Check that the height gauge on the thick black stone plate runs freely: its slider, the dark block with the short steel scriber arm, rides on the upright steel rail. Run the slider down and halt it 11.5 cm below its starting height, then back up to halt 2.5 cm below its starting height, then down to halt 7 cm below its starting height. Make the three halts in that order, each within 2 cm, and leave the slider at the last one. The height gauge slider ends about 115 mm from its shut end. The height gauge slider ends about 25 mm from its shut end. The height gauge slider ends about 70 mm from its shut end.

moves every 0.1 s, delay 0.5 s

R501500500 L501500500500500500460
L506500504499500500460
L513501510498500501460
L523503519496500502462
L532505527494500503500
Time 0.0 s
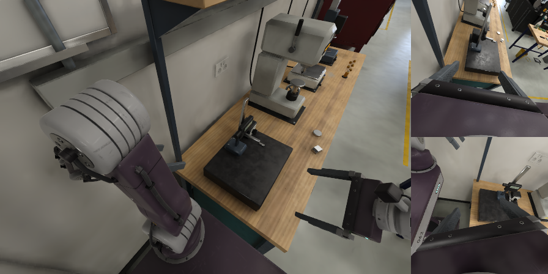C549 R566617300450567555540461583110e559540226 L471632340559562551572488431110e469541287

L538506531493500504500
L539506532494500504500
L538505532494500504500
L537506532495499505500
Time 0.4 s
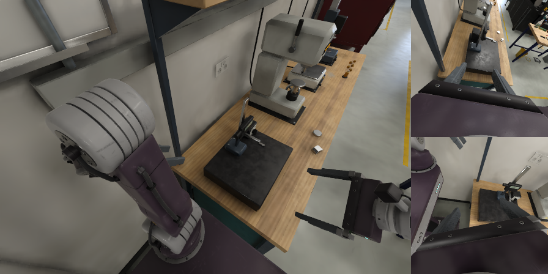C549 R566617300451567555540461583110e559540226 L477633344559565549572487432064e472541288

L537506532495499505500
L537507531495499505500
L537508532496498505500
L537509532497498505500
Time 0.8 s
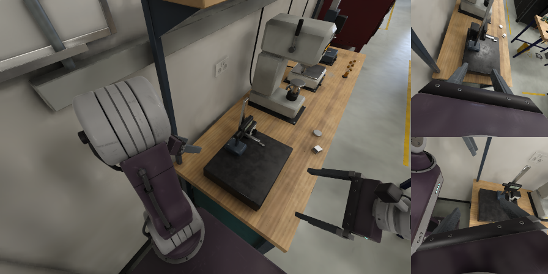C549 R566617300451567555540461583110e559540226 L492636358555573541572484433064e476541291

L537510532497498505500
L536512531497498505500
L535515531497498505500
L535518530497498505500
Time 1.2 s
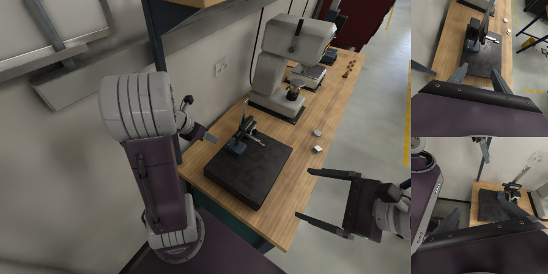C549 R566617300451567555540461583110e559540226 L507640371548581535574484435064e480543300

L531520527498498505500
L525521522499498504500
L518519515499498503500
L511516509
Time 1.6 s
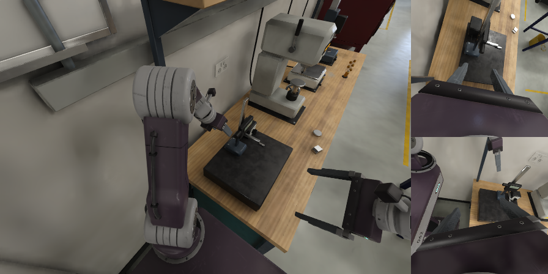C549 R566617300451567555540461583110e558540226 L522646384540586531577486438064e487548314

L505511504
hold
hold
hold
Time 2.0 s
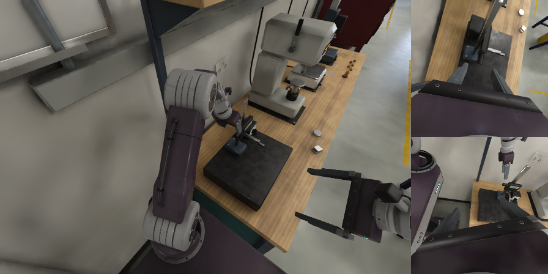C549 R566617300451567555540461583110e558540226 L533655394533590528579489440064e495557324

L500499499
hold
hold
L500498499
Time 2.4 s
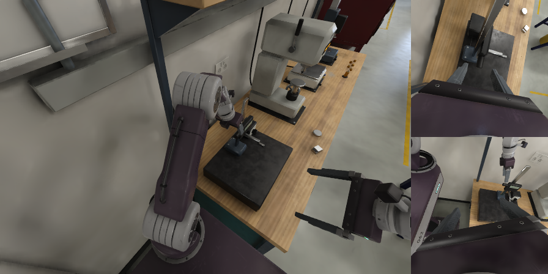C549 R566617300450567555540461583110e558540226 L534658395533590529580490440064e496559327

L500498498
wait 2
L500501499
L504511502
L508522505
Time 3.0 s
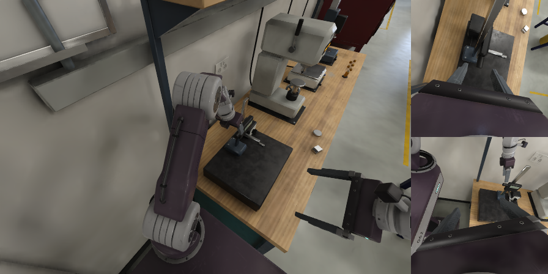C549 R566617300450567555540462583110e559540226 L535657395533590529580490440064e496559327

L511530508500499501500
L512533509
L511528508
L508519505
L504509502
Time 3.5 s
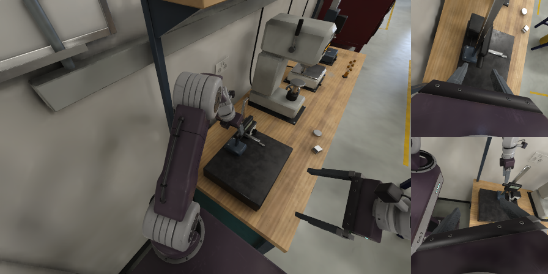C549 R566617300450567555540461583110e559540226 L536661396533590528580489440064e498562330

hold
hold
hold
L500499499500500500460
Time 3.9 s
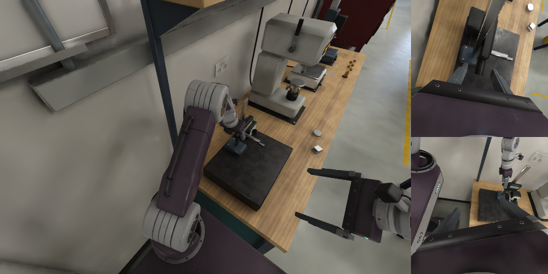C549 R566617300450567555540462583110e558540226 L540674400532590528580490441064e502571335

L500499499500500500460
L500499499500500500460
L499499499500500500475
hold
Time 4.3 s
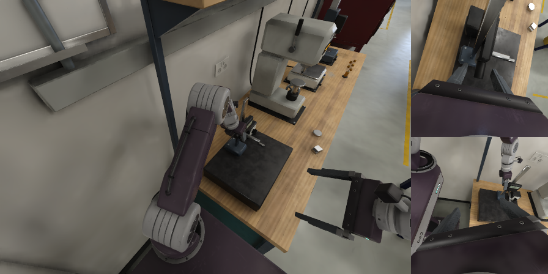C549 R566617300450567555540461583110e558540226 L541675400532590529580490441064e502571336

hold
hold
hold
hold
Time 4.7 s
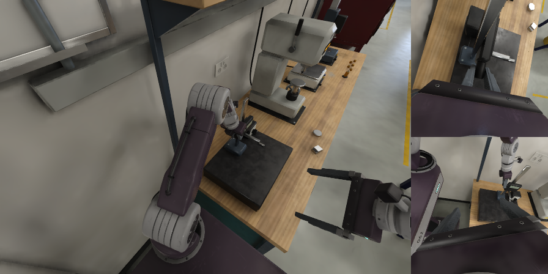C549 R566617300450567555540462583110e559540226 L541675400532590529580490441024e502571336

hold
L499498498
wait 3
L499505498
L499514498
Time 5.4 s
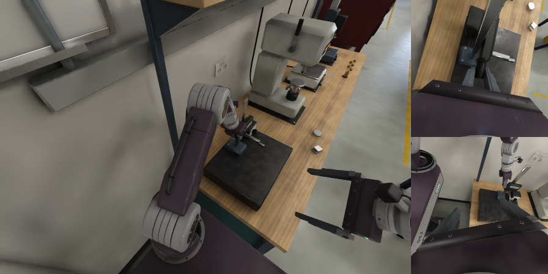C549 R566617300450567555540462583110e558540226 L541675400532590528580490440023e502571336

L499524498
L499531498
L499535498
L499536497499499500500
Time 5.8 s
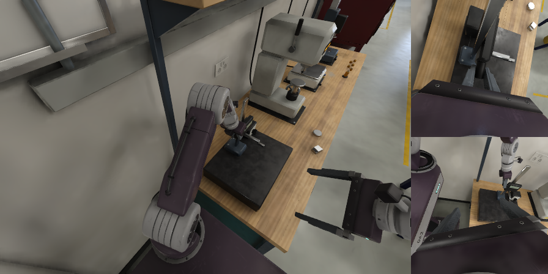C549 R566617300450567555540461583110e558540226 L541677401532590529580490440023e502572336

L499536497
L499535497
L499528497
L499521497
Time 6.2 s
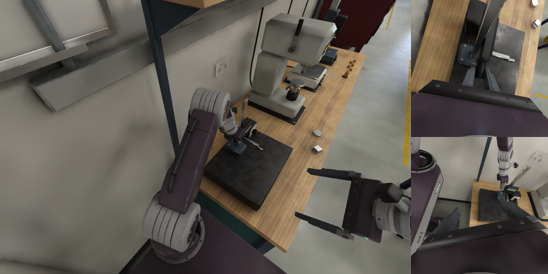C549 R566617300450567555540461583110e559540226 L541689401533590529580490440023e504579341

L499512497
hold
hold
hold
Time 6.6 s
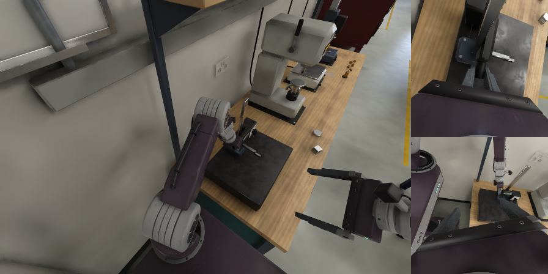C549 R566617300451567555540461583110e559540226 L541701401533590529579490440023e505589345

hold
hold
hold
hold
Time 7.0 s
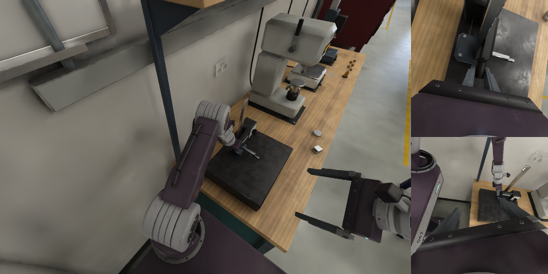C549 R566617300450567555540462583110e559540226 L541704400533590529580490440023e505591345

hold
L499492497
L499483497
L499470497
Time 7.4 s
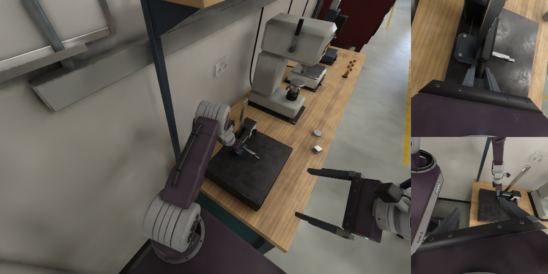C549 R566617300450567555540462583110e558540226 L541704400533590529580490440023e505591345

L499461498
L500458498
L500459498
L500466498
L500474498
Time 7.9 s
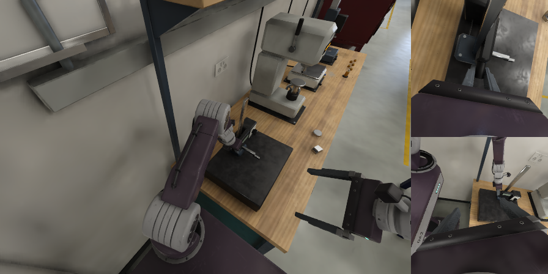C549 R566617300450567555540462583110e558540224 L540701399532590528580490440023e504587342

L500484498
hold
hold
hold
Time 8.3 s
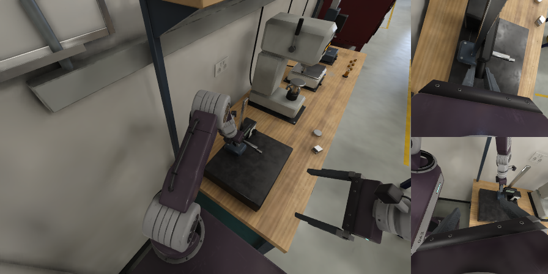C549 R566617300450567555540462583110e557540224 L540686399532591528580490440023e503576338

hold
hold
hold
hold
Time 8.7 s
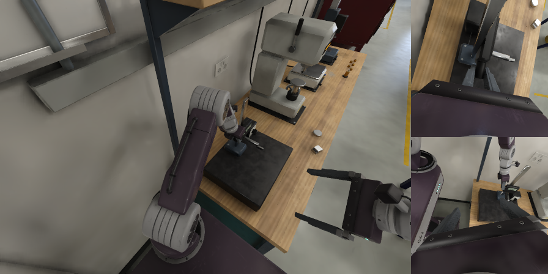C549 R566617300450567555540462583110e558540225 L541681400532591528580490440023e503575337

hold
L499502498
L499509498
L500519498
L500526498
L500525498
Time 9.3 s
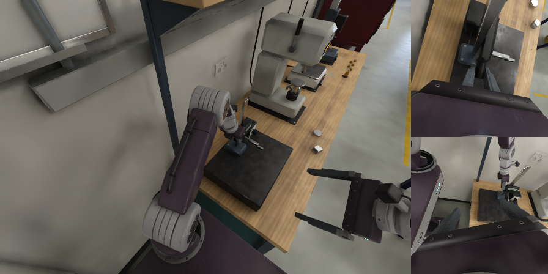C549 R566617300450567555540462583110e558540225 L541681400532590528580490440023e503575338

L500519498
L499510498
hold
hold
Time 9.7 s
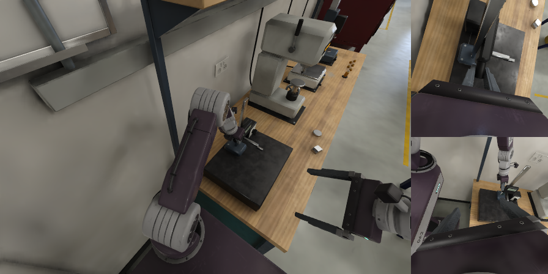C549 R566617300450567555540461583110e559540226 L541686401533590529580490440023e504579341

hold
L500501498499499500540
hold
hold
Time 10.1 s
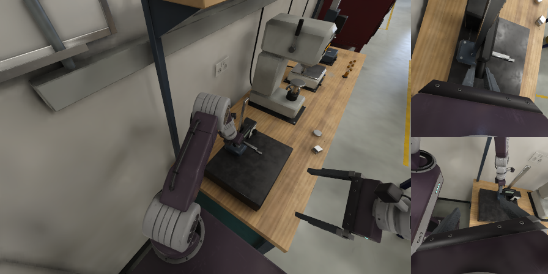C549 R566617300450567555540461583110e559540226 L541692401533590529580490440023e504583342

hold
L499499498
hold
L499497498
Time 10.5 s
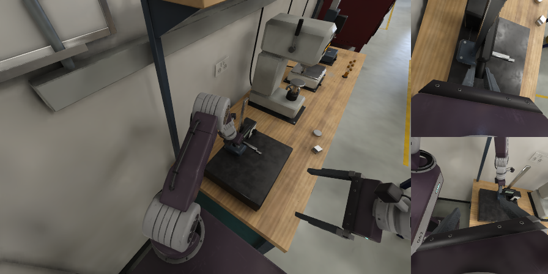C549 R566617300450567555540461583110e559540226 L541693401533590529580490440023e504583342

L497491496
L494484493
L487474487
L482465481
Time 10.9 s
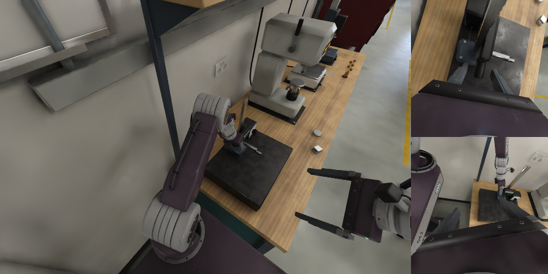C549 R566617300450567555540462583110e558540226 L541693400533590528580489441063e504583342

L478463475
L477466472
L479474475
L483482479
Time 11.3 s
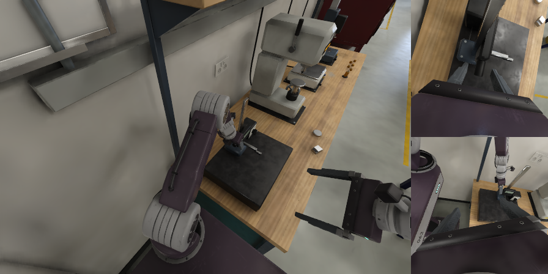C549 R566617300450567555540462583110e558540226 L539688398533590528580489441063e502576339

L490491487
hold
hold
hold
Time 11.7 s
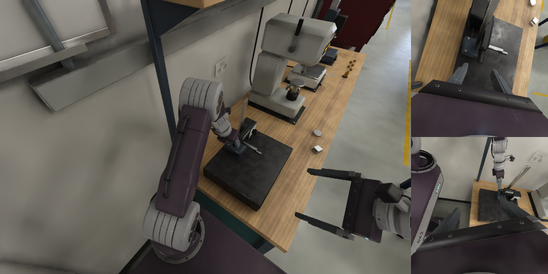C549 R566617300450567555540462583110e559540226 L530672388533590529580490441063e496562330

hold
hold
hold
hold
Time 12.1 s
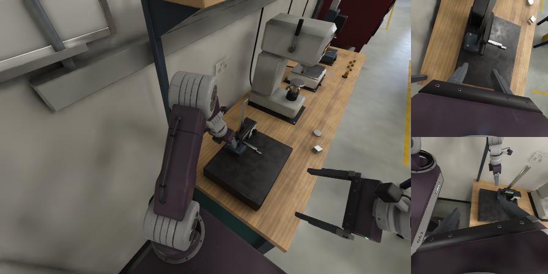C549 R566617300450567555540461583110e559540226 L527670385533590529580489441063e494559328

hold
hold
hold
hold
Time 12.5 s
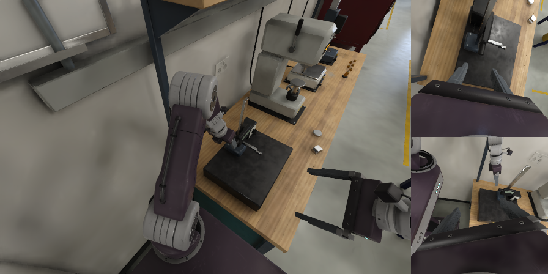C549 R566617300450567555540462583110e559540226 L527670385533590528580489441063e494559327

hold
hold
hold
hold
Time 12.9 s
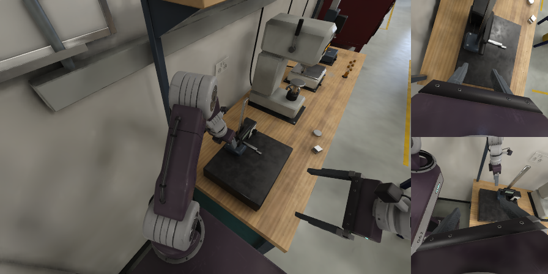C549 R566617300450567555540461583110e559540226 L527670385533590528580489441063e494559327

hold
hold
hold
